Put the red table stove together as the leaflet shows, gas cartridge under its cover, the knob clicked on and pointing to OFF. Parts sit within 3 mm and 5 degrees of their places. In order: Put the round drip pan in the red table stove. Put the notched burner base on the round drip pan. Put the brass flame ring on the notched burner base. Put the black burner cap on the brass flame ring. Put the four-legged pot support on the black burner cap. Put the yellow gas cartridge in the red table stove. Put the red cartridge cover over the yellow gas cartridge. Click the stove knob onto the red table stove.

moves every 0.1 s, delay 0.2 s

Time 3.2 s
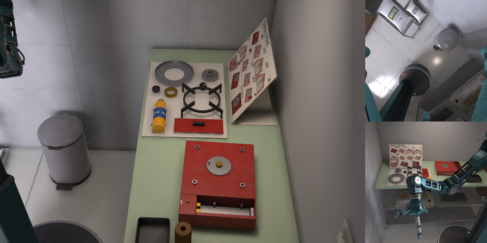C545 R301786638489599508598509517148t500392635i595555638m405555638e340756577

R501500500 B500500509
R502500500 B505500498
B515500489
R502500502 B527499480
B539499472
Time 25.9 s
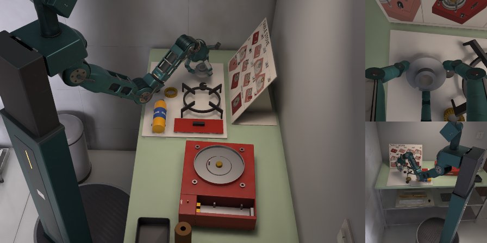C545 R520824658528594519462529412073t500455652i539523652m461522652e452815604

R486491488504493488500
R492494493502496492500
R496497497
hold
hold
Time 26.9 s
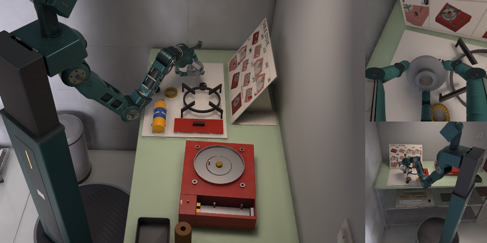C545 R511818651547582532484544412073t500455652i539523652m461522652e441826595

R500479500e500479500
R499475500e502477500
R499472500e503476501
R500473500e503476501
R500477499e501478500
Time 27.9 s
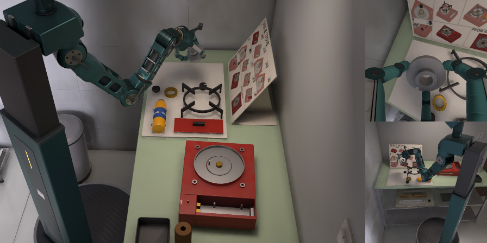C545 R511795651547582532484544412073t500455652i539523652m461522652e442805595

R500477500m521490495e500478500
R500479500m521490495e500479500
R500479500m521490495e500480500
R499479500m521490494e500479500
R499479500m521490494e500479499
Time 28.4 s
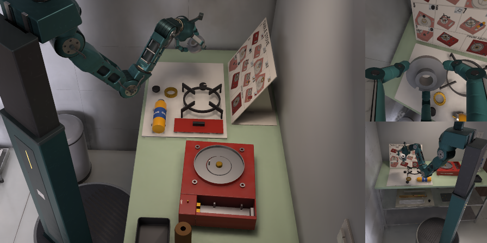C545 R511784651547582532484544412073t500455652i539523652m461522652e442794595

R500479499m521490495e500479499
R500478499m521490495e501478500
R500478500m521490495e500479500
R500479500m521490494e500479500
R500481500m521490494e499480499
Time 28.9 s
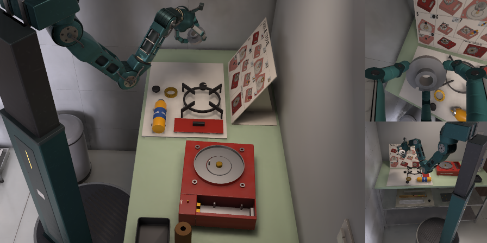C545 R511773651547582532484544412073t500455652i539523652m461522652e442783595

R499486500m521490495e497483498
R499491500m521490495e497489498
Rm521490495
Rm521491495
Rm521491494
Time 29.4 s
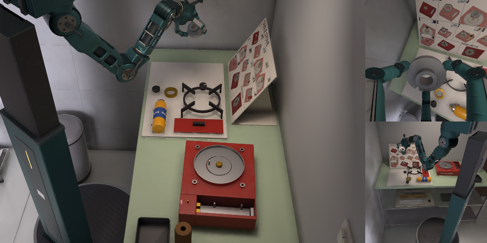C545 R511765651547582532484544412073t500455652i539523652m461522652e441774595

Rm521491494
Rm521491495
Rm521491495 B500500499
Rm521491495 B500500493
Rm521491495 B500500483
Rm521491495 B500500471
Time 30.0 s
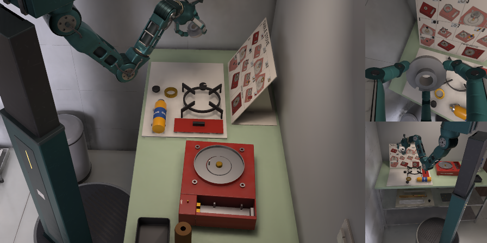C545 R511765651547582532484544412073t500455652i539523652m461522652e441773595

R501499498m521491495 B500500460
Rm521491495 B500500451
Rm521491495 B500500442
R500499499m521491495 B500500435
Ri478489495m521491495 B500500429
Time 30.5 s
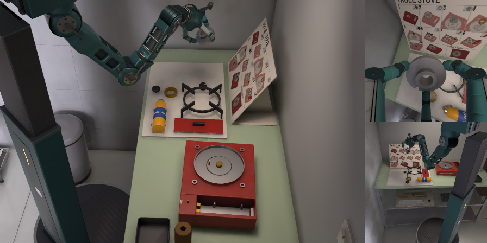C545 R521765635550582527474544414073t500455652i539523652m461522652e445773588

Ri478489495m521491495 B499500425
R500499499i478489495m522491495 B499500421
Ri478489494m522491494 B500500419
Ri478489494m522491494 B500500418
Ri478489494m522492494 B500500420
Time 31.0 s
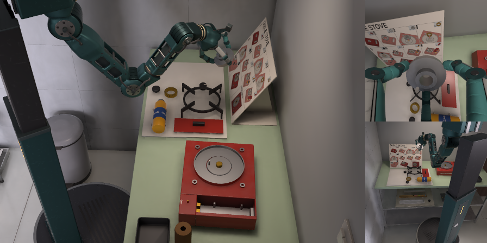C545 R537765597555582513452544424073t500455652i539523652m461522652e451773571

Ri478489494m522492494 B500500423
Ri478489494m522492494 B500500428
Ri478489494m522492494 B500500433
Ri478489494m522492494 B500500441
Ri478489494m522492494 B500500449
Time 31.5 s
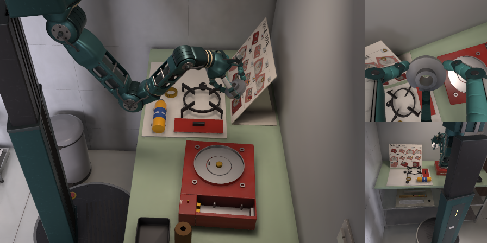C545 R542765551557582496432544441073t500455652i539523652m461522652e452773551

R500500501i478489494m522492494 B499500459
R500500502i478489494m522492494 B500500469
Ri478489494m522492494 B500500480
Ri478489494m522492494 B500500491
R500499502i478489494m522492494
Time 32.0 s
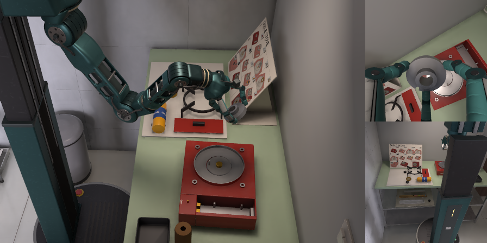C545 R538766524555582487423544454073t500455652i539523652m461522652e450773540

Ri478489494m522492495
Ri478489494m522492495
Ri478489494m522492494
Ri478489494m522492494
Ri478489494m522492494
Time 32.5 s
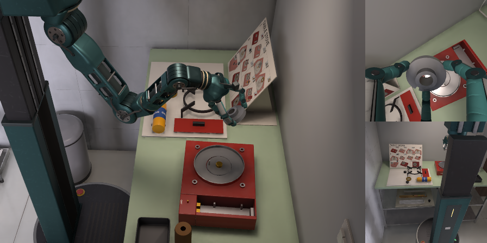C545 R538765522555582486422544455073t500455652i539523652m461522652e450773539

Ri478489494m522493494
Ri478489494m522493495
Ri478489494m522493495
Ri478489494m522493495
R499503500499498502500i478489494m522493495
R498512498496492507500i478489494m522493495
R496521497494485511500i478489494m522493495
R495528496493480515500i478489494m522493495
R494532495493478517500i478489494m522493495
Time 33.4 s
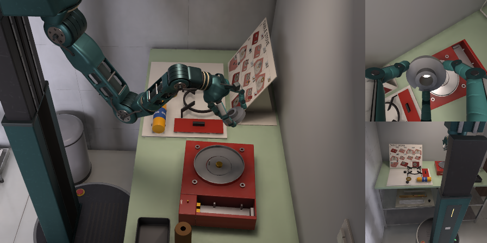C545 R537768522552584486423539450073t500455652i539523652m461522652e451773538

R494534495494476517500i478489494m522493495
R494534496495475516500i478489494m522493495
R494533496496475516500i478489494m522493495
R494533496497475516500i478489494m522493495
R495533496499475516500i478489494m522493495
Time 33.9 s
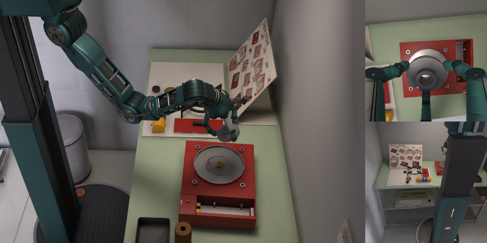C545 R534785520530595493443512419073t500455652i539523652m461522652e456768533

R495534495500476515500i478489494m522493495
R496535496501479512500i478489494m522493495
R496533498501484509500i478489494m522493495
R497528499501491505500i478489494m522493495
R498520500500496502500i478489494m522493495
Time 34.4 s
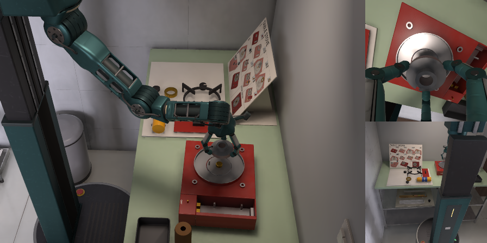C545 R531804518505600499483500401073t500455652i539523652m461522652e465757528

R499510500i478489494m522493495
R500502500500500500500i478489494m522493495
Ri478489494m522493495
Ri478489494m522493495
R500502500i477489494m522494495
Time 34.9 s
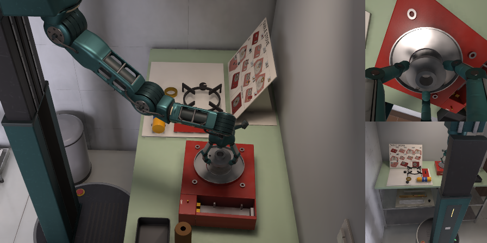C545 R530813517500600500492500400073t500455652i539523652m461522652e468753527

R500508500i477489494m522494495
R500513500i477489494m522494495
R500515500i477489494m522494495
R500515500i477489494m522494495
R500513500i477489494m522494495
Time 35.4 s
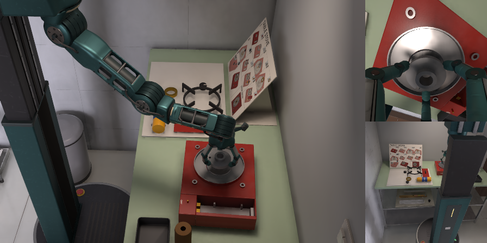C545 R530817517500600500491500400073t500455652i539523652m461522652e469752527

R500509500i477489494m522494495
R500504500i477489494m522494495
Ri477489494m522494495
Ri477489494m522494495
R500501500500500500500i477489494m522494495
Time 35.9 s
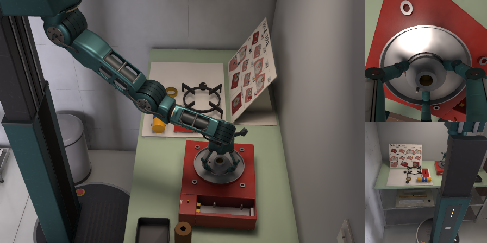C545 R530822517500600500492500400073t500455652i539523652m461522652e470750527

Ri477489494m522494495
Ri477489494m522494495
Rt500509498i486493497m514496498
R500500500t500502500i497499500m502499500
Rt500499500i501500500m499500500
Rt500499500i501501500m499501500
R500497500t500498500i501501500m499501500
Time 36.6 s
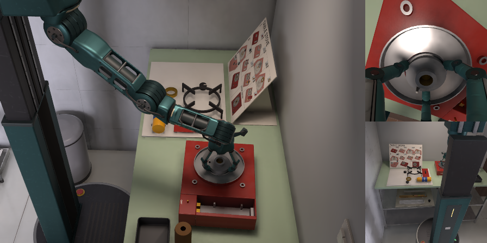C545 R530822517500600500491500400075t500454652i540523652m460523652e469751527

R500489500t500498500i502501500m498501500
R501482500t500493500i506503500m494504500
R500480500
R499483500
R499491500
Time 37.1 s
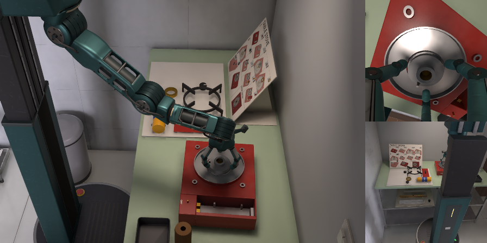C545 R530817517500600500491500400086t500448652i545526653m456525652e469752527

hold
hold
R497498510500500495500t500502500i499499500m502499500
R492496520500500490500t500505500i496497500m504497500
R488496526499501488500t500505500
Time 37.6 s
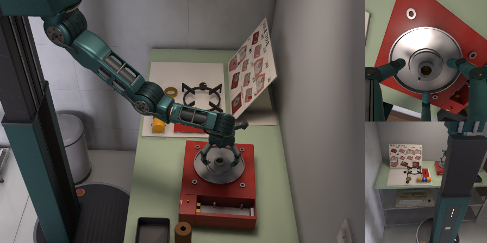C545 R530814517501600500491500400091t500446652i547527652m454527652e468753527

R486494531499501486500t500505500i496497500m504497500
R483493539500501483500t500502500i498499500m502499500
R481493546501501481500
R478493552502501481500t500504500i495497500m505497500
R476493558502501482500t500510499i487493498m513493498
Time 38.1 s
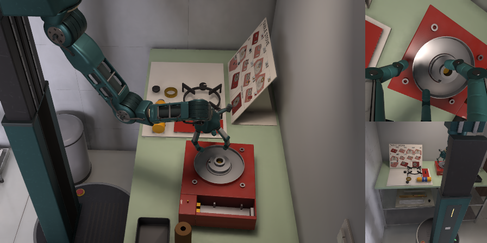C545 R524810534527596498490501400080t500452652i543525652m458524652e450773538

R475493561504500486500t500501500i498499500m502499500
R475495561506499491500i503502500m496502500
R476498561509499497500t500495501
R478500560510499501500
R478502559510499502500
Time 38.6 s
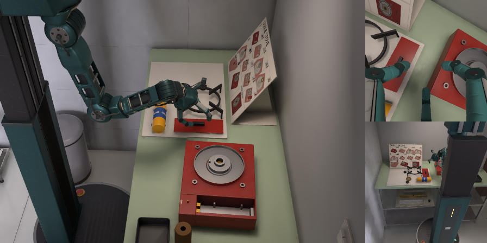C545 R512807565550587504490510401073t500455652i539522652m462522652e424786553

R477504560509499503500
R477506560507499505500
R478509560505499508500
R479514559501500512500
R480519559497500516500
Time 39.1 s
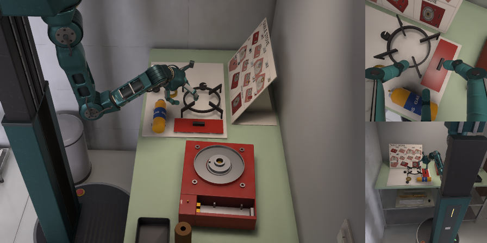C545 R500809598544588517490524403077t500453653i540523652m460523652e414788558

R481522558493500519500
R481525556491501521500
R483526549491501520500
R486527540492501517500
R491527526495501511500
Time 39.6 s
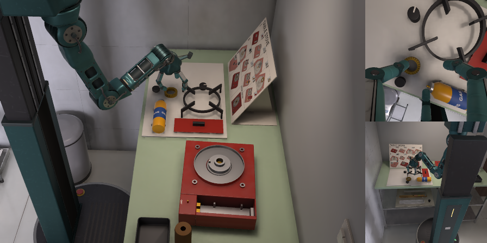C545 R489820628514599507483509402077t500453653i541523652m460523652e424785569

R496525512498500505500
R499516502
hold
R500501499
hold
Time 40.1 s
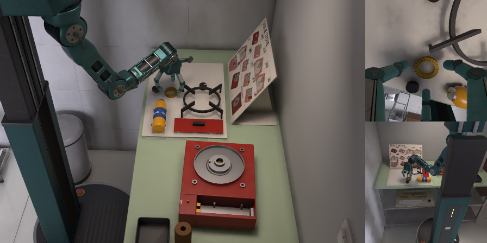C545 R485832637500600500482500402077t500453653i541523652m460523652e432781578

R500501500
R501508500
R501516500
R500517500
R500514500
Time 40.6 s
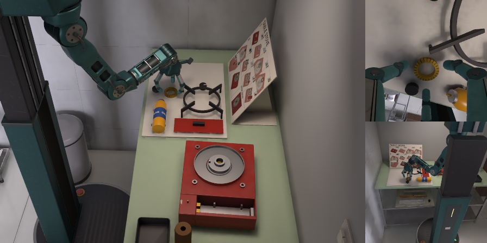C545 R485834637500600500482500402077t500453653i541523652m460523652e431781578

R500509500500500500500
hold
hold
Rt500502500i498499501m502499501
Rt500508500i493496501m507496501
Rt500512500i490494500m510494500
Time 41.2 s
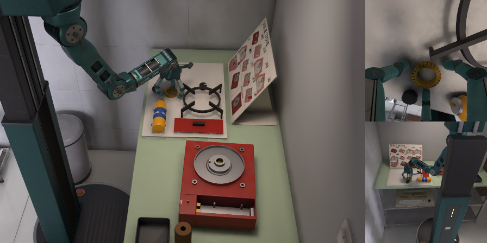C545 R485840637500600500482500402077t500453653i541523652m459523652e431781578

Rt500512500i489494500m511494500
Rt500504499i495497499m505497499
Rt500509497i488493496m512493496
Rt500515494i481489492m520489492
Rt500516495i480488492m521488492
